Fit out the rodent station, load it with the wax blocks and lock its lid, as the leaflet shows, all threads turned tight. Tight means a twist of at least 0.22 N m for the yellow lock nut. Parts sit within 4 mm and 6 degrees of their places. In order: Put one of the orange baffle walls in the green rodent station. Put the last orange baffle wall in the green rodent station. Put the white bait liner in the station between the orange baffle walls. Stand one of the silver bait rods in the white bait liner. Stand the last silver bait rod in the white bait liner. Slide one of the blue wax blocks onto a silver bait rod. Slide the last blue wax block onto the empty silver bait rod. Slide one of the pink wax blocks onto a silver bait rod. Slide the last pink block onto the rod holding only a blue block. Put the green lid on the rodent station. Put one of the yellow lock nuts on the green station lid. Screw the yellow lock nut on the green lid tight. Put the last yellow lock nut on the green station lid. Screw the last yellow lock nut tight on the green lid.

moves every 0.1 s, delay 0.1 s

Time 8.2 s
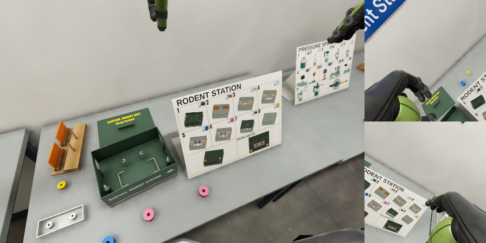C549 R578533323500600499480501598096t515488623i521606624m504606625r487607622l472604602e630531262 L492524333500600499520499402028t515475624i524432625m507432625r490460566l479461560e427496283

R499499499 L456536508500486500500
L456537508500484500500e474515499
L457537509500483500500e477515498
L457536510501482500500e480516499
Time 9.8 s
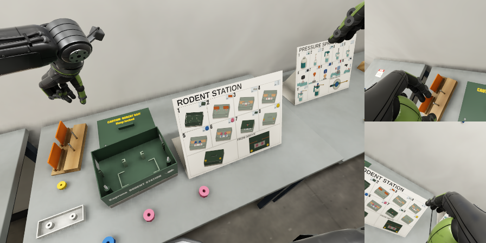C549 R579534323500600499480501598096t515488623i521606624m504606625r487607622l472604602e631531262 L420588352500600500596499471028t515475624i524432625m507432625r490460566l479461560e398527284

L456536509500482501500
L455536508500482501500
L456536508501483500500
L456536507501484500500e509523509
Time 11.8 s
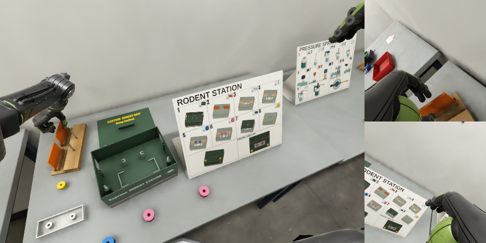C549 R579533323500600499480501598096t515488623i521606624m504606625r487607622l472604602e631531262 L379633361500600500598500521028t515475624i524432625m507432625r490460566l479461560e409559293

hold
hold
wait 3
L500498498
hold
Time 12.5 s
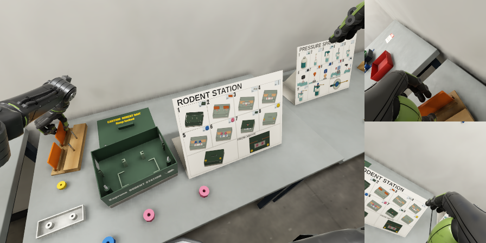C549 R579533323500600499480501598096t515488623i521606624m504606625r487607622l472604602e631531262 L379635361500600500598500521028t515475624i524432625m507432625r490460566l479461560e409561294

hold
hold
Lt500495500i500505500m500505500
hold
Li500505500m500505500
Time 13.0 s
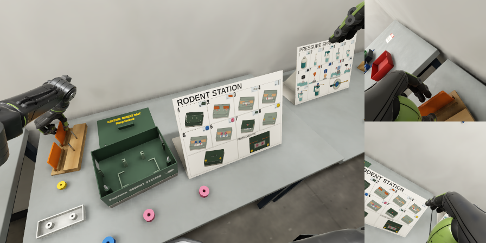C549 R579533323500600499480501598096t515488623i521606624m504606625r487607622l472604602e631531262 L379635361499600500598501521026t515474624i524433625m507433625r490460566l479461560e409560293

Lt500496500i500505500m500505500
Li500505500m500505500
Lt500497500i500505500m500505500
Lt500496500i500505500m500505500
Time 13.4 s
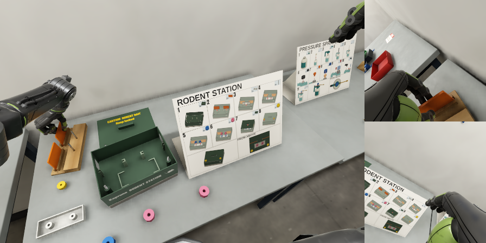C549 R579533323500600499480501598096t515488623i521606624m504606625r487607622l472604602e631531262 L379635361500600500598500521013t515468624i524440625m507440625r490460566l479461560e409560293

Li500505500m500505500
Lt499496500i500506500m500505500
Lt499496500i500505500m500505500
Lt499500500i500502500m500501500
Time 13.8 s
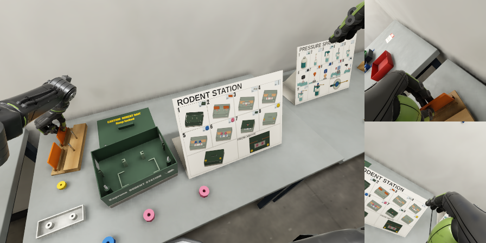C549 R579533323500600499480501598096t515488623i521606624m504606625r487607622l472604602e631531262 L379635361500600500598500521004t515464624i524446626m507446625r490460566l479461560e409560293

Lt501494498i499503498m499502498r500500499l500500499
Lt502487495i498505497m499505496r500500497l500500497
Lt502484494i498507496m499507496l501500497
Lr500500497
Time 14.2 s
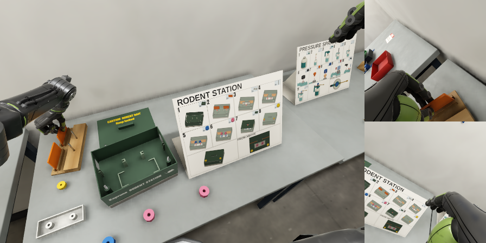C549 R579533323500600499480501598096t515488623i521606624m504606625r487607622l472604602e631531262 L379635361500600500598500521001t515463624i524447625m506447625r490460565l478461559e409560293

Li498508497r500500497l501499497
L500498499r500500497
L500496499r500500497l500500498
L500491499r500500497l500500498
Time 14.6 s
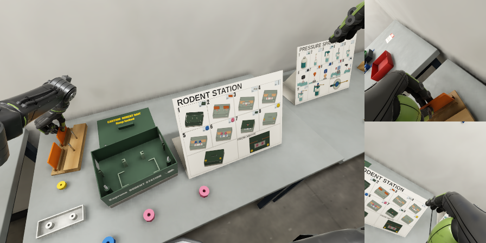C549 R579533323500600499480501598096t515488623i521606624m504606625r487607622l472604602e631531262 L379635361499600500598501521000t515462624i524447625m506447625r490460561l479460555e409560293

L499485498
L500478498r500499497l500499498
L501470499e494481500
L505462499500502500500e491474497
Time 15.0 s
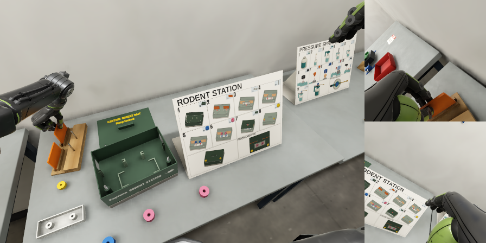C549 R579533323500600499480501598096t515488623i521606624m504606625r487607622l472604602e631531262 L380629361499600500598501521000t515462624i523447625m506447625r490460558l479460553e407557292

L512456501500507502500r499499499l500499499e489469495
L524459500499511503500
L537466499499514505500
L546476496500516506500t501487495r500498499
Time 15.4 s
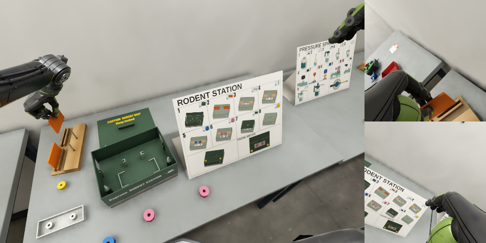C549 R579533323500600499480501598096t515488623i521606624m504606625r487607622l472604602e631531262 L385613361497600500599503512000t515462624i523447625m506447625r490459557l478459552e402545290

L552481492500518506500
L554485487500520506500e501482498
L554486484501521506500e504481500
L553488481502522507500
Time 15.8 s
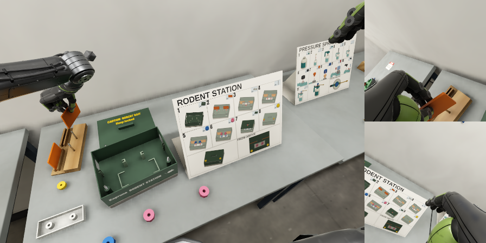C549 R579533323500600499480501598096t515488623i521606624m504606625r487607622l472604602e631531262 L406604359488599502598513485000t515462623i523447625m506447625r490457556l478458551e401537289

L554490478502522507500
L554494477502522506500
L553496477503522506500e514491507
L553499476504522506500e519493510
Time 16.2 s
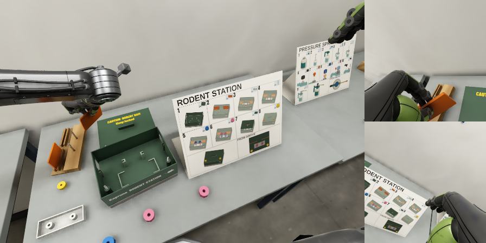C549 R579534323500600499480501598096t515488623i521606624m504606625r487607622l472604602e631531262 L429600351479597511586523455000t515462623i523447625m506447625r490457556l478458551e404531290

L553503476504522506500e522496512
L553507477504521505500e528503515
L552510477504520504500e532507516
L550512478504518503500e535510516
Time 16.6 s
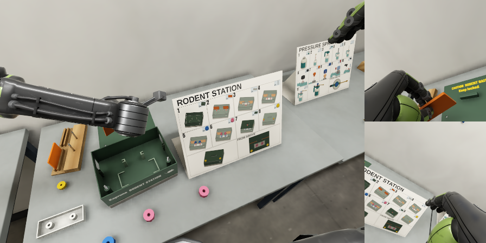C549 R579534323500600499480501598096t515488623i521606624m504606625r487607622l472604602e631531262 L452601341476594524565534432000t515462623i523447625m506447625r490457556l478458551e414530295

L547514479504516503500e537511515
L539515482504513502500e534513512
L528514487503510501500e526512508
L515509492501506500500
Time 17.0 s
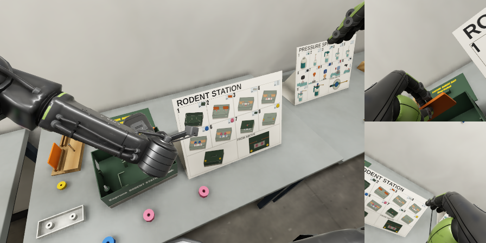C549 R579534323500600499480501598096t515488623i521606624m504606625r487607622l472604602e631531262 L472607333479591535546541421000t515462623i523447625m506447625r490457556l478458551e429535302

L505503496
hold
L499499499
hold
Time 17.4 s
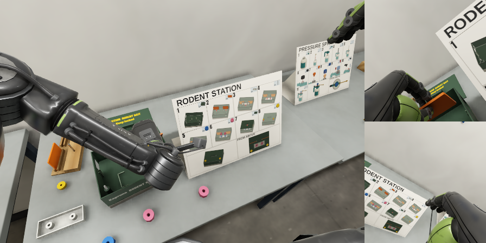C549 R578534323500600499480501598096t515488623i521606624m504606625r487607622l472604602e631531262 L476610332481591537541542419000t515462623i523447625m506447625r490457556l478458551e432537303

L499502501
L499508503
L499515504
L500520505501500500500
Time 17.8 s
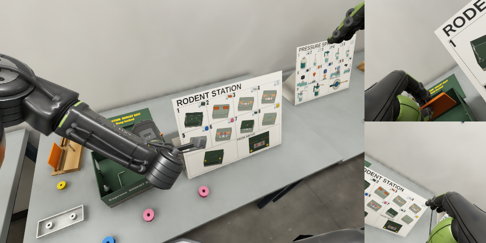C549 R579534323500600499480501598096t515488623i521606624m504606625r487607622l472604602e631531262 L476612332481591537542542419000t515462623i523447625m506447625r490457556l478458551e432538303

L500521504
L500517502
L500510499e500515501
L500505496e499512500
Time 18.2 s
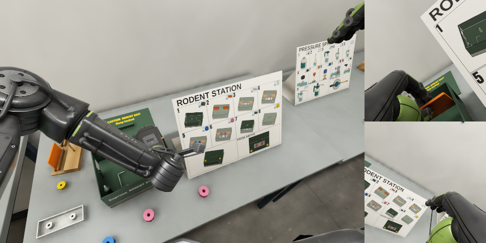C549 R579534323500600499480501598096t515488623i521606624m504606625r487607622l472604602e631531262 L476620334481591538542542419000t515462623i523447625m506447625r490457556l478458551e434544304

L500501496e500508500
L501501495e499505500
L499500498496500498500
L496498505490500495500
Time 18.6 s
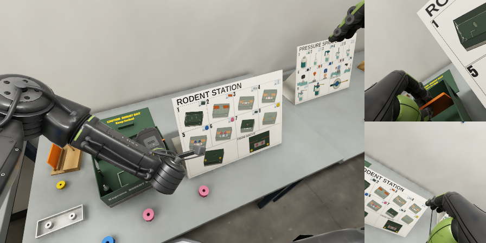C549 R578533323500600499480501598096t515488623i521606624m504606625r487607622l472604602e630530262 L477621333481591538541542419000t515462623i523447625m506447625r490457556l478458551e433548304

L494498509486500493500
L493497510484500492500
L493498509484500492500
L493499510484500491500e481494493
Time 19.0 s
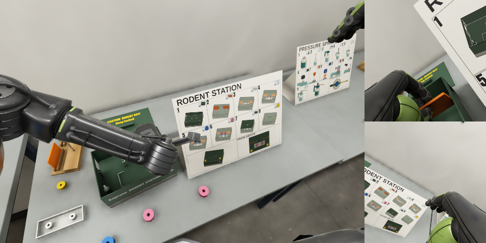C549 R578533323500600499480501598096t515488623i521606624m504606625r487607622l472604602e631531262 L476622336489597520545523413000t515462623i523447625m506447625r490457556l478458551e424545301

L495500508488500493500e487494495
Le495497498
L499498499499500499500
hold
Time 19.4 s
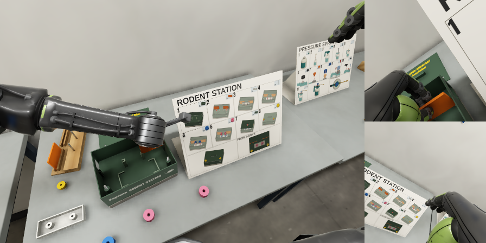C549 R579533323500600499480501598096t515488623i521606624m504606625r487607622l472604602e631531262 L474622339498600503546504411000t515462623i523447625m506447625r490457556l478458551e418543299

L499499499
L499504499
L499513499
L499520499
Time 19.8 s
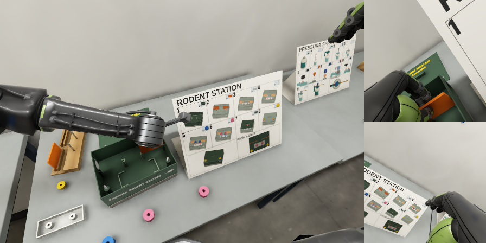C549 R579533323500600499480501598096t515488623i521606624m504606625r487607622l472604602e631531262 L474622339498600503546504411000t515462623i523447625m506447625r490457556l478458551e418543299

L499521499
L499515498
L498506499
hold
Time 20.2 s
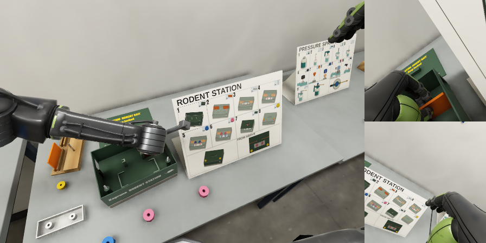C549 R579533323500600499480501598096t515488623i521606624m504606625r487607622l472604602e631531262 L474630339498600504546504411000t515462623i523447625m506447625r490457556l478458551e419549300

hold
hold
Lt500494498i499504498m500503498
Lt500499500i500499500m500500501
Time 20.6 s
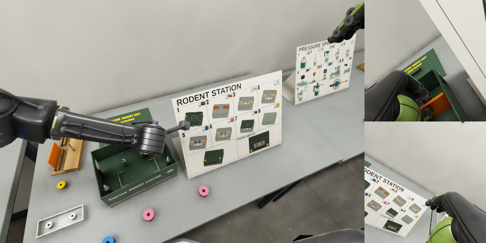C549 R579533323500600499480501598096t515488623i521606624m504606625r487607622l472604602e631531262 L474630339499600504546504411000t515462623i523447625m506447625r490457556l478458551e419549300

Lt500502500i500498500m500498500
Lt500504500i500496500m500496500
Lt500511500i501487500m500487500r500501502l500501501
Lt500513500i500487500m500487500r500503503l500502504
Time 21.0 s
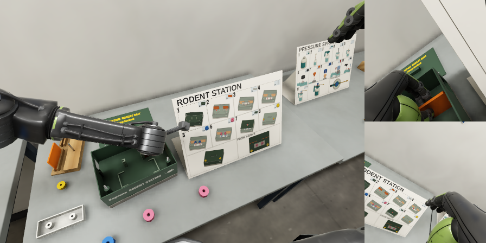C549 R579533323500600499480501598096t515488623i521606624m504606625r487607622l472604602e631531262 L474631339498600503546504411007t515466624i523444625m506444625r490457556l478458551e419549300

Lt500507500r500501505l500501503
Lm500496500r500501503l501501506
Lr500500502
Lt500499501r500500502l501501504
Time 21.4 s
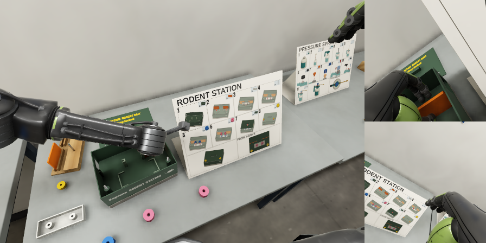C549 R579533323500600499480501598096t515488623i521606624m504606625r487607622l472604602e631531262 L474631338498600503546504411028t515475624i523432625m506432625r490459561l478460557e419549300

Lr500500502
Lr500500502
Lr500500502
Lr500500502
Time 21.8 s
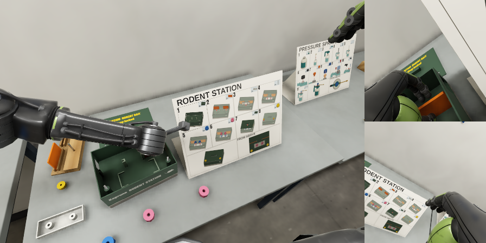C549 R579533323500600499480501598096t515488623i521606624m504606625r487607622l472604602e631531262 L474631339498600503546504411027t515474625i523432625m506432625r490459563l479461559e419549300

L500497499r500500502
L499496499
L499492499
L499487498
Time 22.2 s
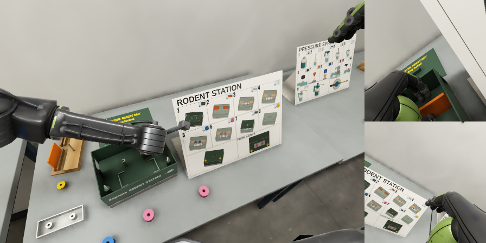C549 R579533323500600499480501598096t515488623i521606624m504606625r487607622l472604602e631531262 L474630339498600503546504411027t515474625i523432625m506432625r490459565l479461559e419549300

L499481498e498486499
L500476499e498483499
L494474499500498500500e494483497
L483475500500495500500r500501501e488484494
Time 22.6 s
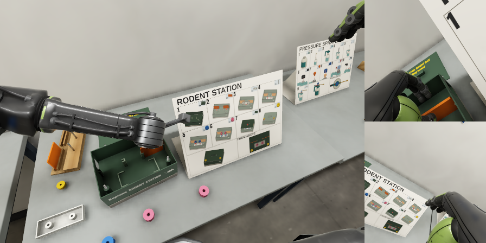C549 R579533323500600499480501598096t515488623i521606624m504606625r487607622l472604602e631531262 L474621339499600504546504411027t515474625i523432625m506432625r490459565l479461559e418544299

L468480500500491500500e481486490
L456483500500485499500
L448485500499480499500
L445488500499478500500
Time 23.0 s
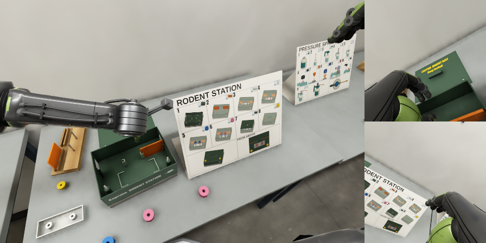C549 R579534323500600499480501598096t515488623i521606624m504606625r487607622l472604602e631531262 L459614339498600503561503421027t515474625i523432625m506432625r490460566l479461559e409538295

L444491499499477500500e476494483
L444495498500475500500
L444498497500474500500
L444502495500474499500
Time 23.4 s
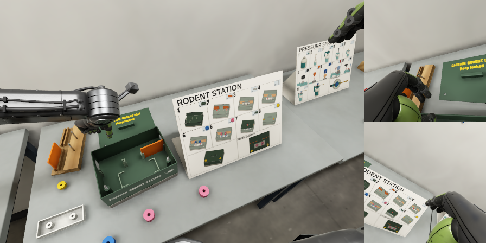C549 R579533323500600499480501598096t515488623i521606624m504606625r487607622l472604602e631531262 L436611339498600501585502447027t515474625i523432625m506432625r490460566l479461559e398536287

L444506494500475499500e483504485
L445510494499475500500
L446511494500475500500
L447514493500476499500
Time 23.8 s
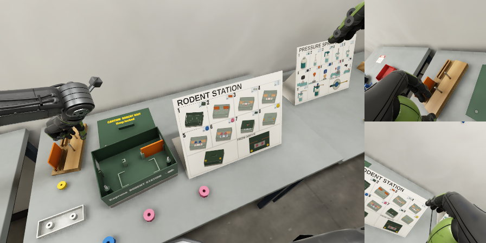C549 R579534323500600499480501598096t515488623i521606624m504606625r487607622l472604602e631531262 L413614337499600500598501482027t515474625i523432625m506432625r490460566l479461559e391539280

L448515494500478499500e489509488
L450516494500480500500e492509491
L458515495500484500500e494509493
L471514497500490500500e498508498
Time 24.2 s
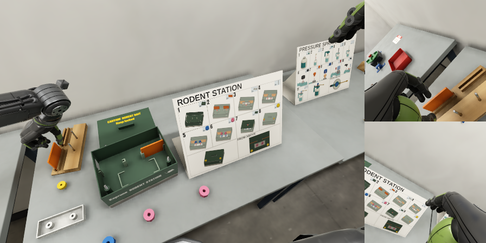C549 R579533323500600499480501598096t515488623i521606624m504606625r487607622l472604602e631531262 L391621335500600500599500514027t515474625i523432625m506432625r490460566l479461559e386543275

L484510498500494500500
hold
L499499499
hold
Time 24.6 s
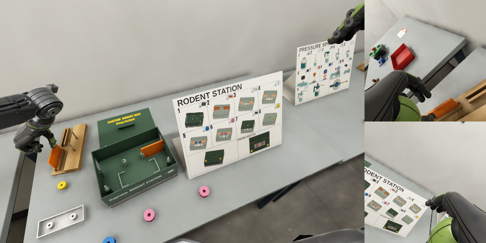C549 R579534323500600499480501598096t515488623i521606624m504606625r487607622l472604602e631532262 L385625334500600499598500521027t515474625i523432625m506432625r490460566l479461559e385546274

hold
L500505499
R499499499 L500513499
L500519498
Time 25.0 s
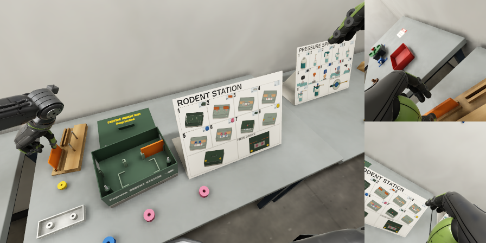C549 R579534323500600499480501598096t515488623i521606624m504606625r487607622l472604602e631532262 L385627334500600500598500521027t515474625i523432625m506432625r490460566l479461559e385547275

L500521498
L500519499501501500500
L500513499
L500507499
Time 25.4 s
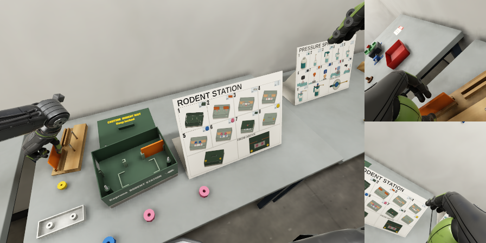C549 R579534323500600499480501598096t515488623i521606624m504606625r487607622l472604602e631531262 L385635334500600500598500520027t515474625i523432625m506432625r490460566l479461559e386551276

L499501499
hold
hold
Lt500494499i500504500m500504500
hold
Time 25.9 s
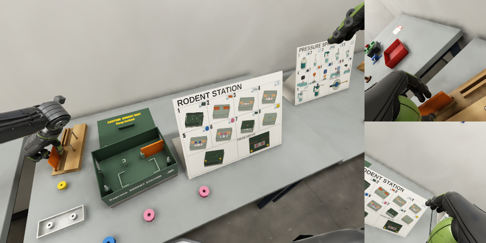C549 R579534323500600499480501598096t515488623i521606624m504606625r487607622l472604602e631531262 L385636334500600500598500520027t515474625i523432625m506432625r490460566l479461559e386552276

Lt500495500i500504500m500504500
Lt500497500i500504500m500504500
Lt500497500i500504500m500504500
Lt500496500i500504500m500504500
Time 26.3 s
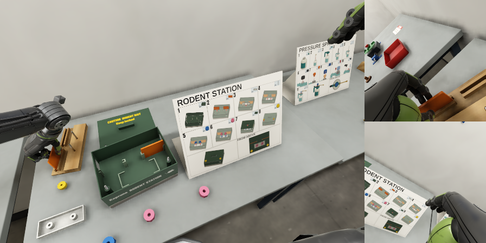C549 R579534323500600499480501598096t515488623i521606624m504606625r487607622l472604602e631531262 L385636334500600500598500520015t515468624i523438625m506438625r490460566l479461559e386552276

Li500504500m500504500
Lt500497500i500504500m500504500
Lt500496500i500504500m500504500
Lt500496500i500505500m500504500
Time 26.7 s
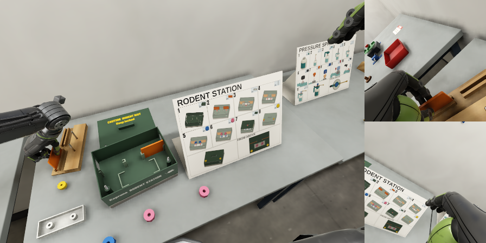C549 R579534323500600499480501598096t515488623i521606624m504606625r487607622l472604602e631531262 L385636334500600500598500520006t515464624i523443625m506443625r490460566l479461559e386552276

Lt500496500i500505500m500504500
Lt500501500i501500500m500505500
Lt500496498i500502499m500501499
Lt501489496i499504498m500503498r500500498l500499498
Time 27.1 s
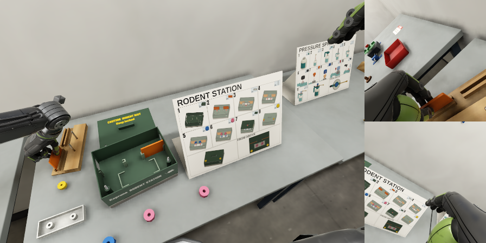C549 R579534323500600499480501598096t515488623i521606624m504606625r487607622l472604602e631531262 L385636334500600500598500520003t515464625i524445626m506446626r490460566l479461559e386552276

Lt502483494i498507497m500504497r500500497l501500497
Li498507497m500506496r500500497l501500497
Lr500500497l501500497
Lt501486495i498508497m499506497r500500497
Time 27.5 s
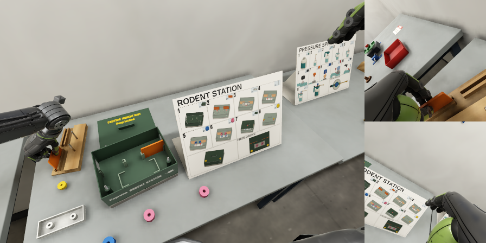C549 R579534323500600499480501598096t515488623i521606624m504606625r487607622l472604602e631531262 L385636334500600500598500520000t515461624i524446625m507446625r490460563l479461556e386552276

Lr500500497l500500498
L500497499r500500497l500500498
L500494499
L500488499r500499497l500499498
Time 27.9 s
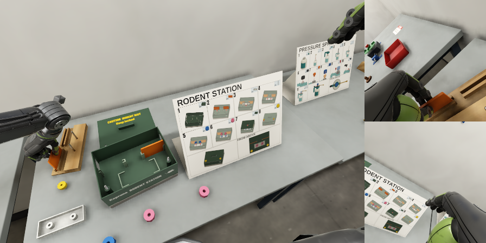C549 R579534323500600499480501598096t515488623i521606624m504606625r487607622l472604602e631531262 L385636334500600500598500520000t515461624i524446625m506446625r490460560l479461554e386552276

L500482499
L500475498500505499500e493484493
L502468497500511497500r499499499l500499499
L507461496500516495500
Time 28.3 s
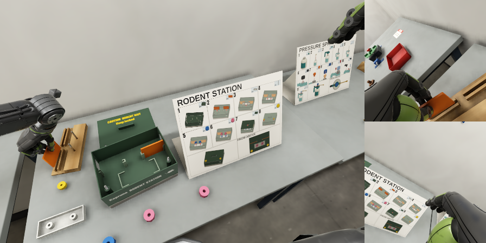C549 R579534323500600499480501598096t515488623i521606624m504606625r487607622l472604602e631531262 L385627334501600500599499515000t515461624i524446625m506445625r491460557l479460552e385548274

L512458494500520494500
L518461492500522493500r500498499l500499499
L524467491499522493500
L529474491498522493500e494488486
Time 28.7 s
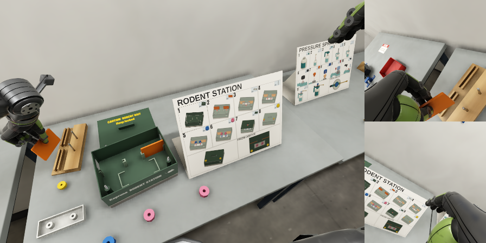C549 R579533323500600499480501598096t515488623i521606624m504606625r487607622l472604602e631531262 L392611332510599499598490486000t515461624i524446625m506445625r490458556l478458551e378540264

L532480492498522493500e497489491
L535484493497522493500
L536488494497522494500
L538492495496522494500
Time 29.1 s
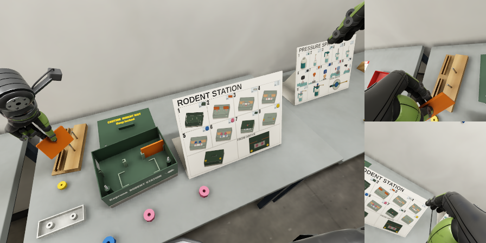C549 R579534323500600499480501598096t515488623i521606624m504606625r487607622l472604602e631531262 L407603328518598490587479456000t515461624i524446625m506445625r490457556l478458551e376536259

L540496496496522494500
L541500497496522494500e507496512
L542503497495521495500
L543509498495521495500
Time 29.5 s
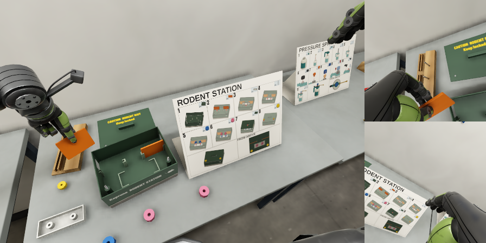C549 R579534323500600499480501598096t515488623i521606624m504606625r487607622l472604602e631531262 L424602327521595478566470432000t515461624i524446625m506445625r490457556l478458551e378534263

L541515500495520496500
L530517501496515497500
L518516501497510498500
L507509500
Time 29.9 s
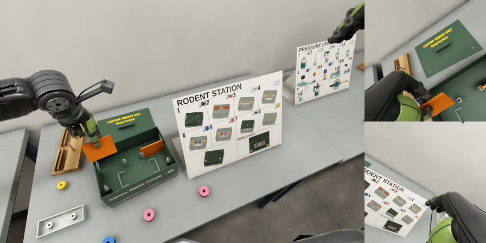C549 R579534323500600499480501598096t515488623i521606624m504606625r487607622l472604602e631531262 L439608326518592466545462420000t515461624i524446625m506445625r490457556l478458551e384536272

hold
L499499498
hold
hold
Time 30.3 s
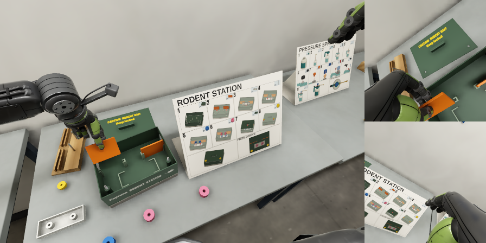C549 R579534323500600499480501598096t515488623i521606624m504606625r487607622l472604602e631531262 L440609326518592465543461419000t515461624i524446625m506445625r490457556l478458551e385538274

L500503499501500498500
L500508498502500497500
L498517497
L497524496e500508501
